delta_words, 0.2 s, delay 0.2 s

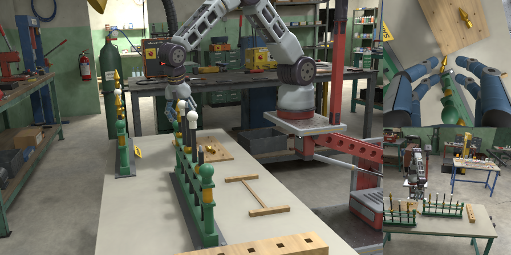R -51 311 1268, 8 97 21, 98 -4 -20, 29, tips 18 -22 147, 18 23 146, -18 23 146, -18 -22 146. Base. Camera 505, -1 26 96, 100 5 0

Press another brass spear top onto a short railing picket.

R left 28 down 95 near 12 tipnear 16 cw 21 tipright 9 open 1t500500500i500500500m500500500r500500500 B500500500
